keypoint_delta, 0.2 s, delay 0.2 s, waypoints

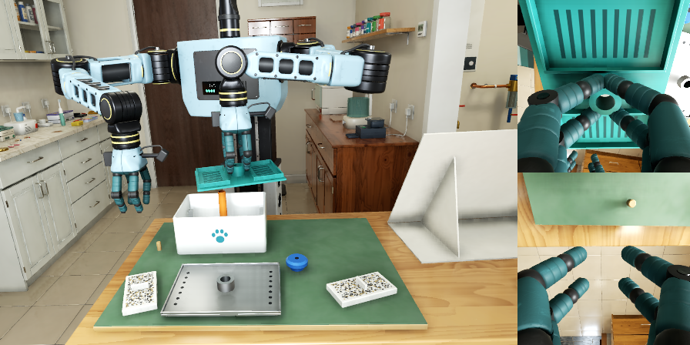R -301 302 784, -1 100 0, -2 0 -100, 32, tips 18 -24 131, 19 25 131, -19 23 131, -19 -24 131. L -57 221 780, 0 100 0, 19 0 -98, 0, tips 19 7 129, 19 -6 129, -19 -10 130, -19 13 130. Base. Camera 416, -1 29 96, 100 4 0

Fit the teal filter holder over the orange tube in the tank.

R500500501501500503500500494i500501500m500499499r500500500 L460522510494501498503501498t499492496i500513493m500516492r500483492 B500500500
